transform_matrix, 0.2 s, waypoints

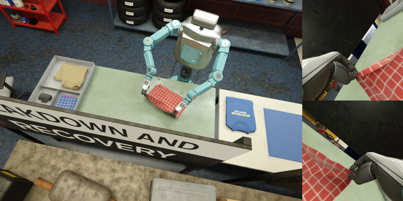R 693 -209 157, 29 0 -96, 96 2 29, 0, tips 15 48 121, 23 53 125, 3 50 123. L 739 124 159, 29 -8 -95, -92 26 -30, 0, tips 13 -46 122, 22 -52 124, 4 -52 124. Base. Camera 1420 165 1585, -43 -18 -89, -47 88 5
right matrix: -0.023 0.957 0.290 0.693 1.000 0.024 0.002 -0.209 -0.005 0.290 -0.957 0.157; gripper: 0.000; thumb: 0.015 0.048 0.121; index: 0.023 0.053 0.125; middle: 0.003 0.050 0.123
left matrix: -0.274 -0.917 0.289 0.739 -0.962 0.262 -0.081 0.124 -0.002 -0.300 -0.954 0.159; gripper: 0.000; thumb: 0.013 -0.046 0.122; index: 0.022 -0.052 0.124; middle: 0.004 -0.052 0.124
base: 0.000 0.000 0.000

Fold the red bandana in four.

right matrix: -0.023 0.957 0.290 0.685 1.000 0.023 0.002 -0.205 -0.005 0.290 -0.957 0.160; thumb: 0.019 0.072 0.107; index: 0.019 0.032 0.114; middle: 0.005 0.044 0.119
left matrix: -0.274 -0.920 0.281 0.728 -0.962 0.262 -0.081 0.129 0.001 -0.292 -0.956 0.162; thumb: 0.019 -0.073 0.107; index: 0.020 -0.033 0.114; middle: 0.005 -0.043 0.119
